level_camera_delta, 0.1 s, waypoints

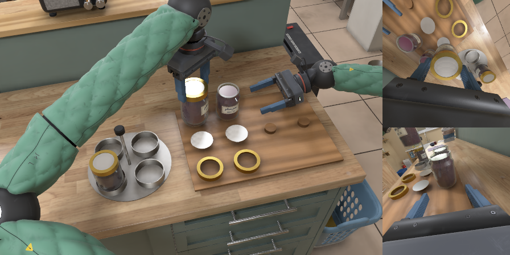R 174 764 779, -95 26 -20, -21 0 98, 90. L -21 578 634, 0 100 0, -67 0 -74, 70. Camera 811, -3 75 66, 100 5 0

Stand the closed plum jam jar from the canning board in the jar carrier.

R499500500501500500500 L445499460500472500489
